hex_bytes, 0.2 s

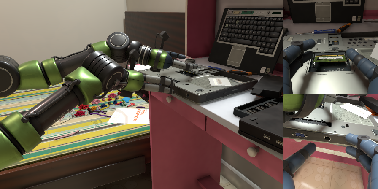R 52 235 723, 83 35 44, 53 -24 -81, 50, tips 0 -34 146, 12 33 147, -12 33 147. L 142 193 846, 84 26 48, 46 13 -88, 54, tips 0 35 145, 12 -34 147, -12 -38 147. Camera 258, -2 33 94, 100 5 0

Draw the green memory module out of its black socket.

7DA7C27867C987D64CBA080082F7FE8007E17FE8007E17FE8307E978E87B6CB7A1934800800800800800800800834800
